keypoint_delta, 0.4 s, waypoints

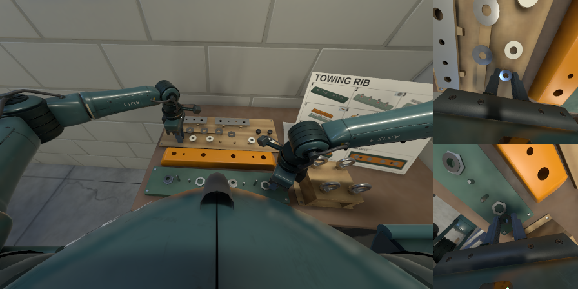R 185 434 188, 1 100 0, 54 0 84, 24. L -154 465 405, 1 100 0, -6 0 -100, 25. Base. Head 0 52. Camera 1333, 0 79 62, 100 0 0

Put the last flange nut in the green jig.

R480495501504500507494500492 L500501500500499509499499491 B500500500 E501500
